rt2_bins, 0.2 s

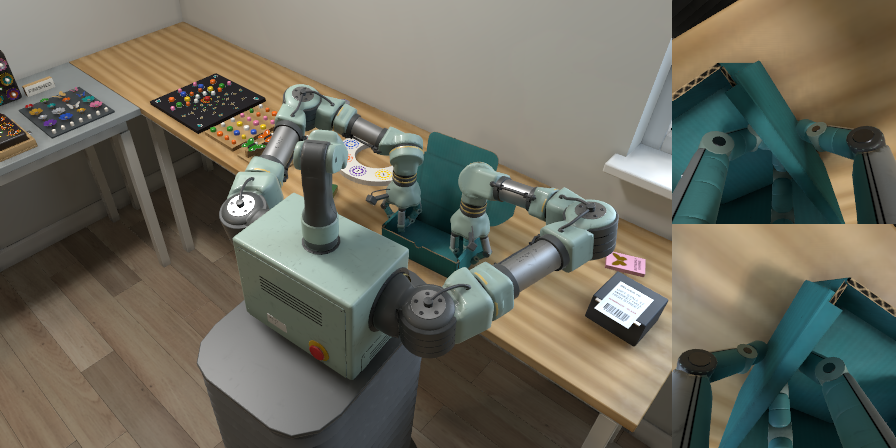R 456 -96 28, 0 0 -100, 0 100 0, 8, tips 0 -25 145, 5 -3 145, -5 -3 145. L 454 93 33, 0 1 -100, 1 100 1, 8, tips 0 20 144, 6 -6 139, -6 -5 139. Base. Camera -520 -487 1032, 58 48 -66, 62 -78 -3

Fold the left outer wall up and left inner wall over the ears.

0 128 128 128 128 128 128 210 128 128 128 128 128 128 128 128 128 128 128 131 128 128 128 255 128 128 128 128 128 128 128 128 128 128 128 128
